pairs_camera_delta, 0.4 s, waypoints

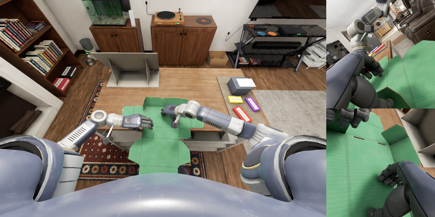R 34 63 718, 0 52 86, -79 -53 31, 61, tips 15 9 124, 21 84 125, 4 84 125, -13 85 122, -28 87 109. L -99 117 620, 53 42 74, -85 30 43, 60, tips 15 -10 125, 21 -84 125, 4 -85 126, -12 -85 122, -27 -84 111. Base. Head 0 60. Camera 1485, 0 -52 -86

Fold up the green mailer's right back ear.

R: position x=+2 y=+6 z=+7 rotation rx=-0.4 ry=+0.5 rz=-0.3 grip=-2 thumb thumb_x=+0 thumb_y=+3 thumb_z=+0 index index_x=+0 index_y=+0 index_z=+0 middle middle_x=+0 middle_y=-1 middle_z=+1 ring ring_x=+0 ring_y=-1 ring_z=+0 little little_x=+0 little_y=+1 little_z=+0 | L: position x=+40 y=+15 z=+23 rotation rx=+0.0 ry=+0.1 rz=-0.1 grip=-3 thumb thumb_x=+0 thumb_y=-2 thumb_z=+0 middle middle_x=+0 middle_y=+0 middle_z=+0 ring ring_x=+0 ring_y=+0 ring_z=+0 little little_x=-1 little_y=-4 little_z=-2 | base forward=+0 left=+0 turn_left=+0.0 | head pan=+0.2 tilt=-0.1
